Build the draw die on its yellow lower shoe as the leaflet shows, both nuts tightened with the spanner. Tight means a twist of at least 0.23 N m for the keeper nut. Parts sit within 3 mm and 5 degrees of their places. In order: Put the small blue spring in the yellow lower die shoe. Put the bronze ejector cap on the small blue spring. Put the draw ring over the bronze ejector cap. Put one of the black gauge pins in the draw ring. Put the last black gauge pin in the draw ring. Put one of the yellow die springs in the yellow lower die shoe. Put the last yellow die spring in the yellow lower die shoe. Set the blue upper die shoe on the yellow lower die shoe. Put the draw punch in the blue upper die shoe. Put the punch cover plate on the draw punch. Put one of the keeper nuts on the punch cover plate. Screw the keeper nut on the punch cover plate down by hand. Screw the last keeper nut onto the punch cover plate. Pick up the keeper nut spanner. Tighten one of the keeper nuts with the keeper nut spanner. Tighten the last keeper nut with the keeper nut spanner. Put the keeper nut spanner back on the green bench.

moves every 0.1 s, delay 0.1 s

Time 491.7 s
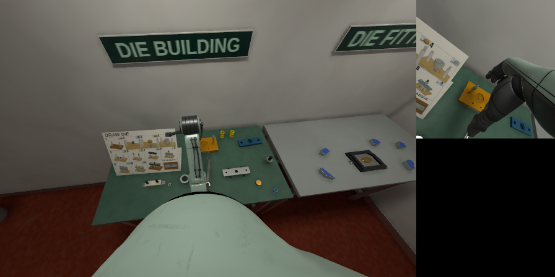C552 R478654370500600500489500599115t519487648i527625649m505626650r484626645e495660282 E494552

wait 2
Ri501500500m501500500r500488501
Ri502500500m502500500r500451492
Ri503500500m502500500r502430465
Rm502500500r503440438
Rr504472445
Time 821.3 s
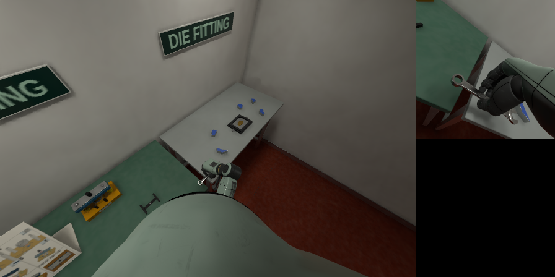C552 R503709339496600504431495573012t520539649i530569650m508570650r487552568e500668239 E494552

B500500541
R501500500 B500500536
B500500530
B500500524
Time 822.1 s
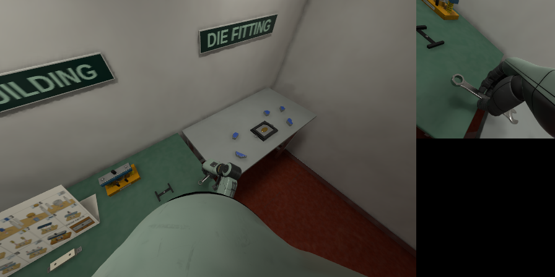C552 R504709339496600504431495573012t520539649i530569650m508570650r487552568e500668240 E494552

hold
E506500
E527500
Rt501518495i499490497 E559500
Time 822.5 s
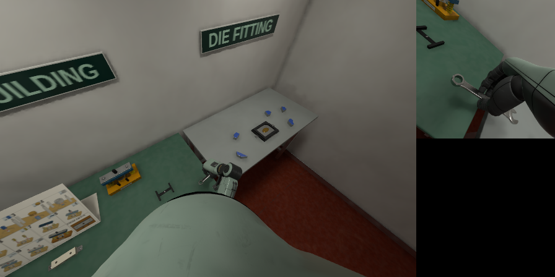C552 R507709339496600504434495575012t520539649i530569650m508570650r487552568e500668240 E496552

E593500
E618500
E631500
E628500
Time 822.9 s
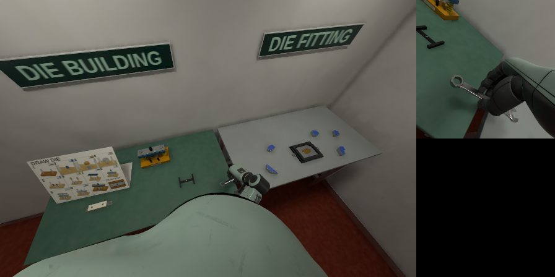C552 R548709330498600505467495594012t519538649i531569650m508571650r487552568e504668240 E518552

E611500
E580500
hold
Rt503518494
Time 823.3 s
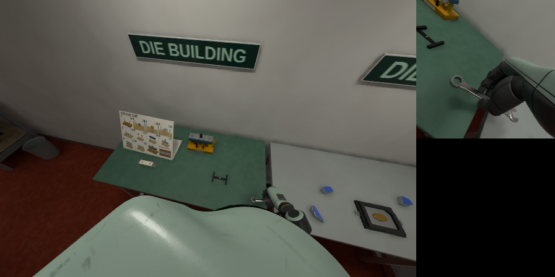C552 R588709298501600505514495599012t519538649i531569650m508571650r487552568e508668238 E546552

hold
hold
hold
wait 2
R494496509500496500500
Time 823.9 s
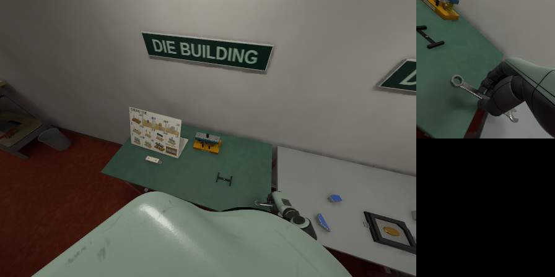C552 R590709296501600505516495599012t519538649i531569650m508571650r487552568e508668238 E547552

R488493519500492500500
R482490528500487500500
R478487534500484500500
R476486536500483500500
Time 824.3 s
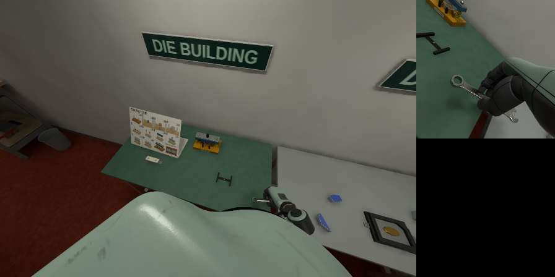C552 R584706305500600505501495600012t519538649i531569650m508571650r487552568e512668239 E547552

R474487536500483500500
R474487535501482500500
R473487533501482500500
R473487533501482500500
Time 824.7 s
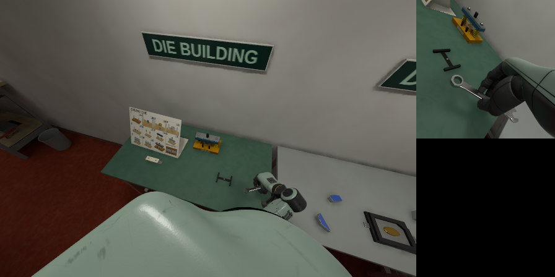C552 R572700321500600504474496597012t519538649i531569650m508571650r487552568e518668244 E547552

R474487532501483501500
R474488531500483501500
R473489530500482501500
R472488530501482500500
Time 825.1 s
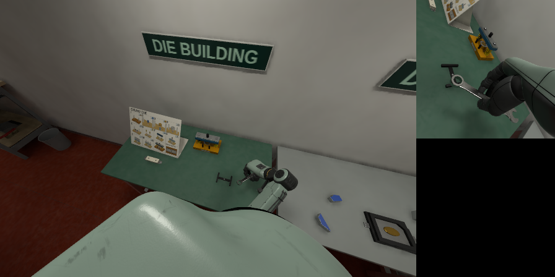C552 R560695335499600503450497586012t519538649i531569650m508571650r487552568e524666252 E547552

R472488529501483500500t504518494i497490496
R472489528501483501500
R472490528501482501500
R472491527501482500500
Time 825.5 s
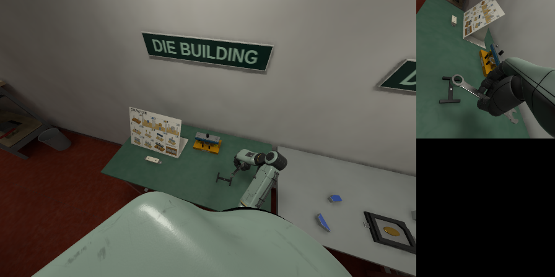C552 R549691346498600503431496572012t520538649i530569650m508571650r487552568e528665261 E547552

R472491526501483500500
R471491525500483501500
R471492524500483501500
R471493523501482500500
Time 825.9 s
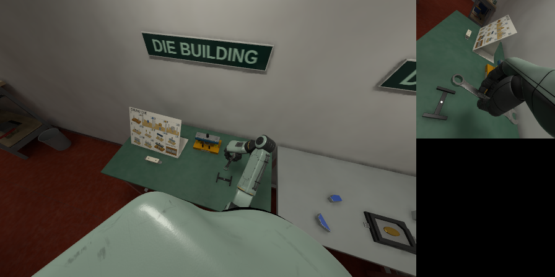C552 R534687359497600502412497548012t520539649i530569650m508570650r487552568e530659277 E547552

R470493523501482500500
R470494522501483500500
R470496521501483500500
R470498520500483500500
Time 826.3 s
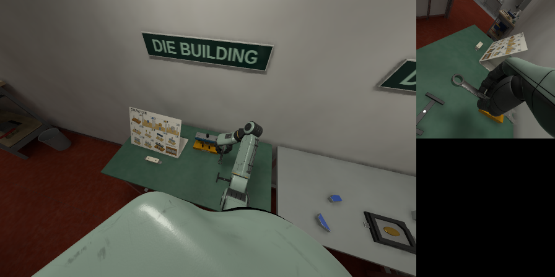C552 R521684369497600502402497522012t520539649i530569650m508570650r487552568e528653290 E547552

R470499520500483501500
R469501519501483501500
R469505517501483500500
R469514516501483500500
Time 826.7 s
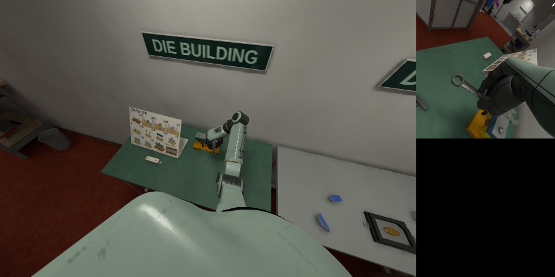C552 R507685378496600501400496495012t520539649i530569650m508570650r487552568e523645302 E547552

R471521514501485500500t502518495i499489496m500494497
R480524508501490500500
R491522504501495500500
R498513501
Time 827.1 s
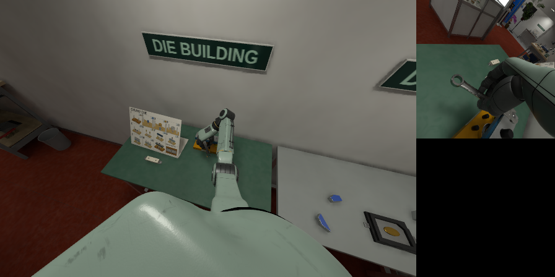C553 R497695382496600501403497476012t519539649i531569650m508571650r487552568e519640309 E547552

R500503499
hold
hold
hold
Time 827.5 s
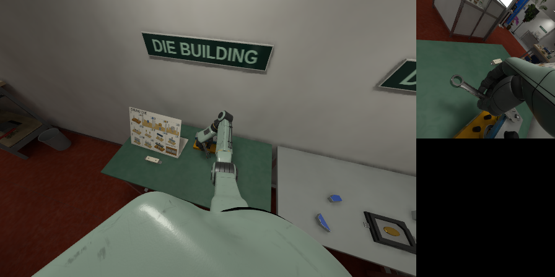C552 R496697383496600501403497475012t519539649i531569650m508571650r487552568e518640309 E547552

R501501501501500501500
R501503501
R501503501502501501500
R500502501502501501500
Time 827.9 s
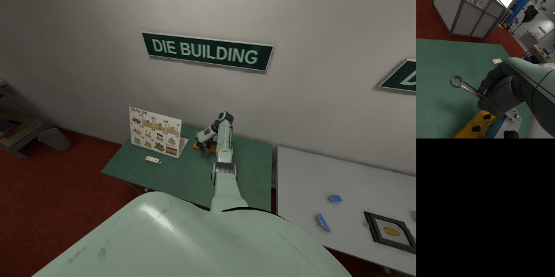C552 R496698383495600502403496475012t519539649i531569650m508571650r487552568e519640309 E547552

R500502500502500501500
R500502500502500501500
R500502501
R500502502501501501500
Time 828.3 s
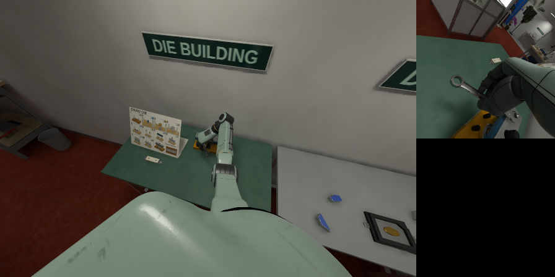C552 R496699383494600505403495476012t519538649i531569650m508571650r487552568e519641308 E547552

R499501503
R498500504
R497499505
R496499505
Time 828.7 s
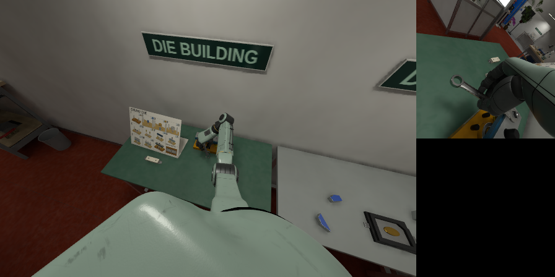C552 R496700385493600506403495477012t519539649i531569650m508571650r487552568e519640309 E547552

R497499504t504518494
R497499504
R497499504
R497500504
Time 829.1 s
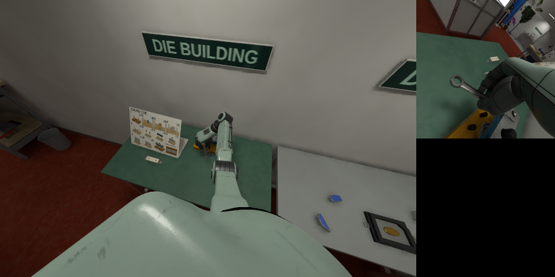C552 R494699387493600506403495477012t520539649i531569650m508571650r487552568e519638311 E547552

R498500503
hold
hold
hold
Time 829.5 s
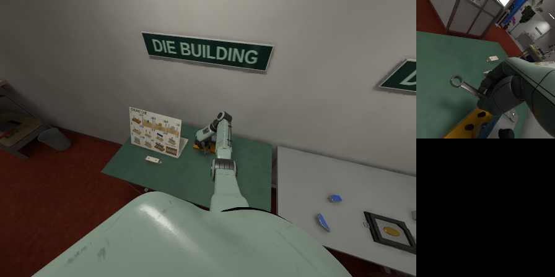C552 R493700388493600506403495477012t520539649i531569650m508571650r487552568e518637312 E547552

R496499498500505500500
R491499497500510500500
R487500496501513500500
R485500496501515500500
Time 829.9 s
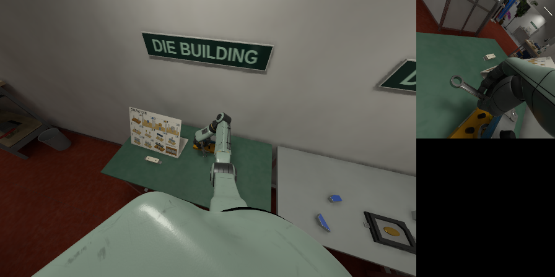C552 R490700387494600507401495489012t520538649i531568650m508571650r487552568e517643306 E547552

R484499497500516500500
R483499498500517501500
R482500500500517501500
R483500501500517500500
